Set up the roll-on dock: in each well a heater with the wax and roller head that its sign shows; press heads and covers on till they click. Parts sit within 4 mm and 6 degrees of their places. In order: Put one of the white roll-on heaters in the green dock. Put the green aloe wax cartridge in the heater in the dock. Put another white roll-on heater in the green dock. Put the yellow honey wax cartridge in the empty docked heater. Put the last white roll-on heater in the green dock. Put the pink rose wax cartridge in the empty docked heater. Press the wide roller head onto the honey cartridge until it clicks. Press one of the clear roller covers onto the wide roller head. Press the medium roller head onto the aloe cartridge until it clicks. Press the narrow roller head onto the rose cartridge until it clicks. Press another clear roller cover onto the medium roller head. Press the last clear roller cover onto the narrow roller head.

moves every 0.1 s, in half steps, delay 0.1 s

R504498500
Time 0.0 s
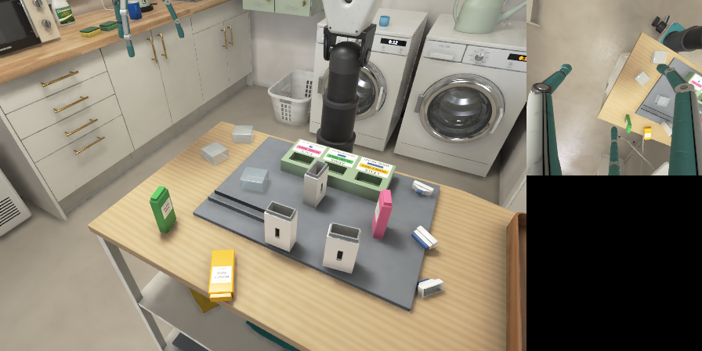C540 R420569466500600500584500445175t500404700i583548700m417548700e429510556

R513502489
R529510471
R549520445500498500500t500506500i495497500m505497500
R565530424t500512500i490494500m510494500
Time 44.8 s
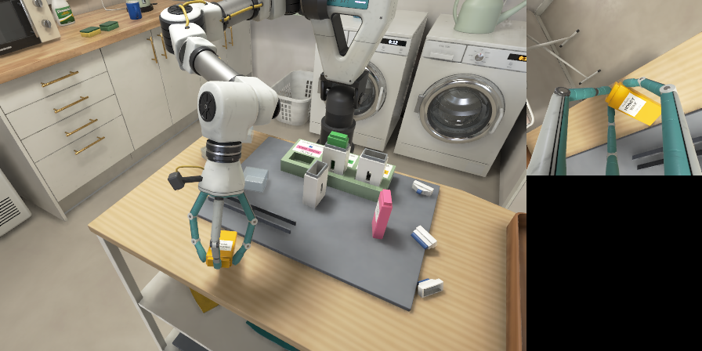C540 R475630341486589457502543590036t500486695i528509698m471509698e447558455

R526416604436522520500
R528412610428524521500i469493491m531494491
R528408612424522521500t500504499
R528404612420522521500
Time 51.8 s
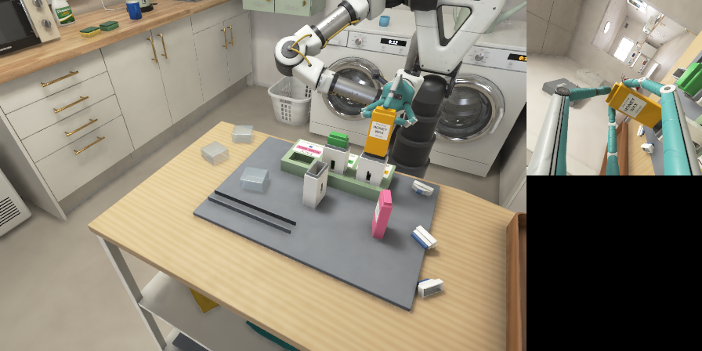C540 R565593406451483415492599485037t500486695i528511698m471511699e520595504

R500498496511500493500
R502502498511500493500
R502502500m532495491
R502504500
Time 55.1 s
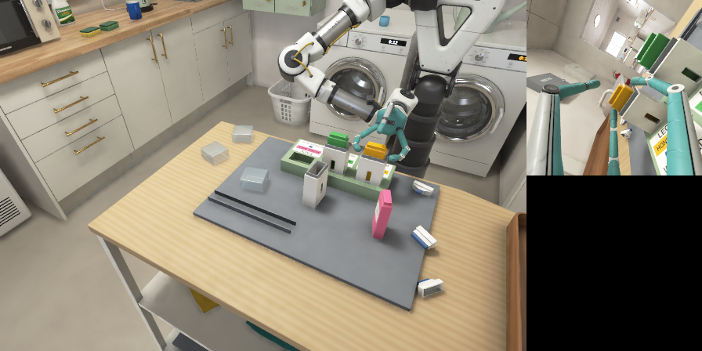C540 R564615406450492414496600492072t500461699i538521699m461522699e523602507

hold
Rt500499500
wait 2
R509478511502500500500e492488501
R512456517506500495500t500503500i498499500m502499500e486480501
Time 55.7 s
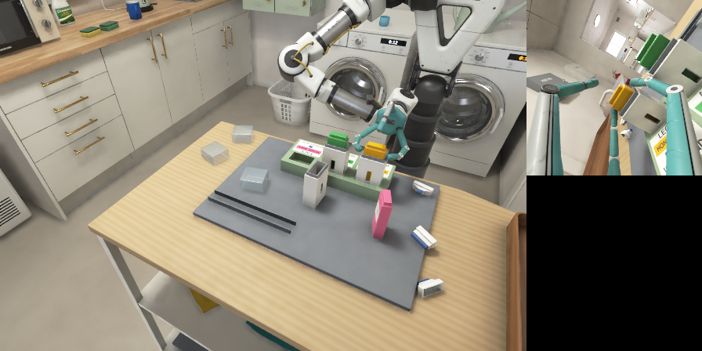C540 R564615406450492414496600492069t500459699i536521699m464520699e523602507

R493434491515500491500t500505500i496498500m504498500e476458498
R466424455525500484500m504498500e466438497
R441426423538500478500t500504500i496498500m504498500e457416496
R426434412548500471500t500503500i496498500m504498500e455402496
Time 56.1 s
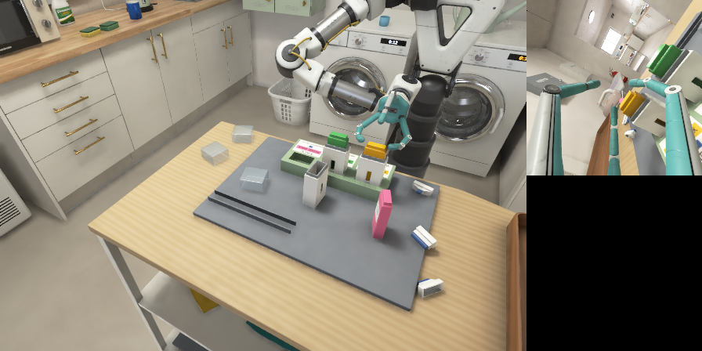C540 R561605403450503414503600502061t500464699i532519699m468519699e518593506

R422446419557500465500t500511498i487492497m513493497e458392498
R423456431563500460500t500502500i497498500m503498500
R427468445566500458500t500498501i502501501m498501501
R429476454570500457500t500494501
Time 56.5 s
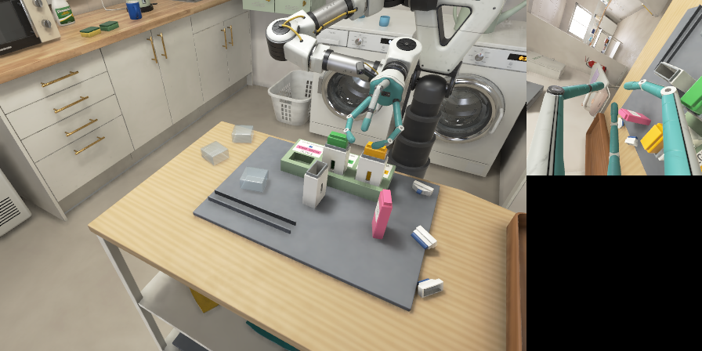C540 R549600391452534419519594529042t500471698i523513698m477514698e514580505

R430482460570502455500
R432486464572502455500
R435492470572502455500
R438500478574502453500
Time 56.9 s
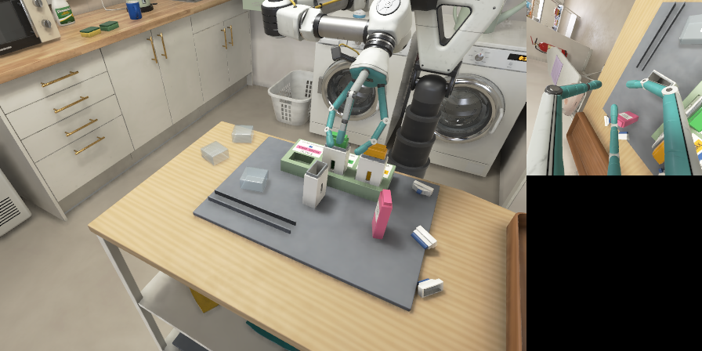C540 R536599384467577445542564565055t500466699i529517700m471517700e512559498

R444518497574502453500
R456536520572502455500
R474556545559500464500
R489566557544500474500
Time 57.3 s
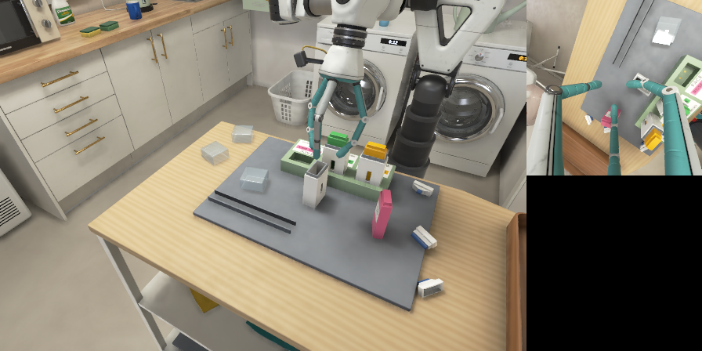C540 R528605386490598483554520582055t500466699i529517700m471517700e518552486

R499568552527500483500
R502562538515502491500
R504542520
hold
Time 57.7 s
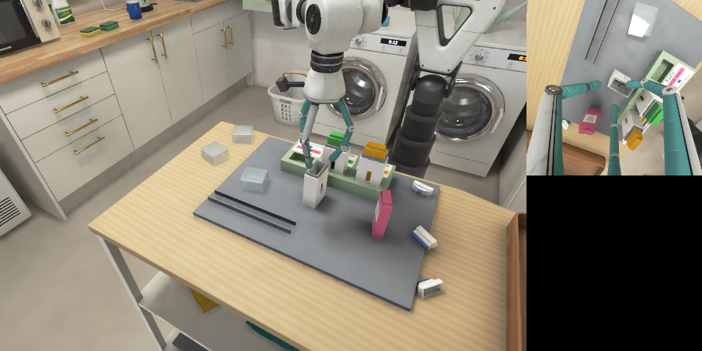C540 R527616395500600499555501584055t500466699i529517700m471517700e518557487

R504506504
hold
hold
hold
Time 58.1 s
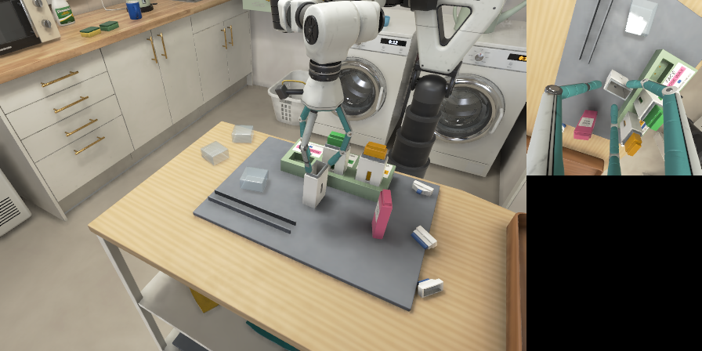C540 R527618395500600499555500583055t500466699i529517700m471517700e518557487

R504518500
R504536502
R506550501
R504548502
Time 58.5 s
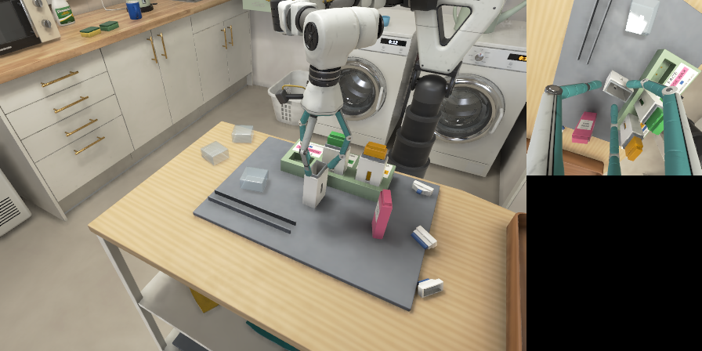C540 R528622396500600499555500583055t500466699i529517700m471517700e518560487

R504540502
R504528502
R504516502
R504506502
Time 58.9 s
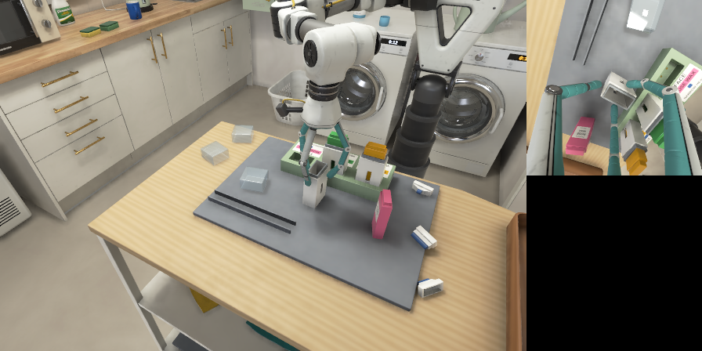C540 R528628396500600499555500583055t500466699i529517700m471517700e518562488

hold
Rt500502500i497498500m503498500
Rt500508500i493496500m508495500
R502498500502500500500t500501500i498499500m502499500
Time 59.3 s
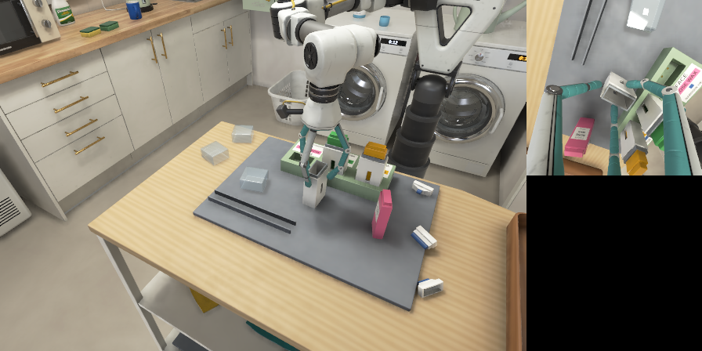C540 R528629396500600499555500583049t500468699i526515700m474515700e518563488

Rt500507499i491495498m509495498
Rt500515496i481489494m518490494
R504496502t500524494i472484490m528484490
Rt500520494i472485490m527485490
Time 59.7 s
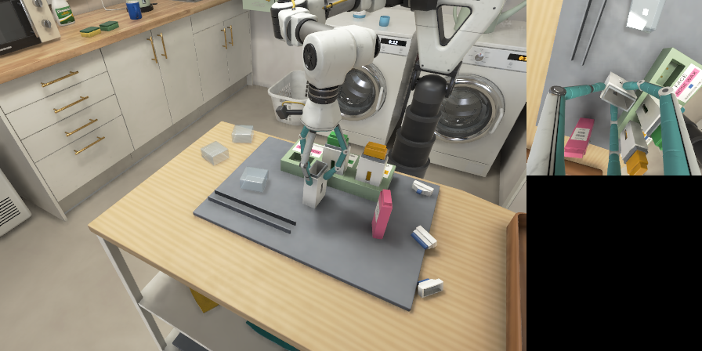C540 R528629396501600500555500583035t500477698i522511699m479511699e518563487

R504496502m527486490
Rt500515495i472487489m528487489
Ri471487489
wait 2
R500474496500502500500t500514496i471488489m529488489e500480498
R491452487500506500500e505470487
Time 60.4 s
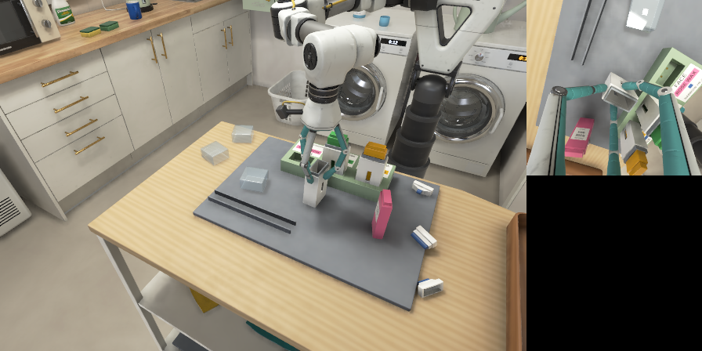C540 R528629396501600500555500583034t500478697i522511699m479511699e518562487

R469438469500520500500
R450442454500538502500
R441456465500560502500
R447468487500576502500i470489489m530489489
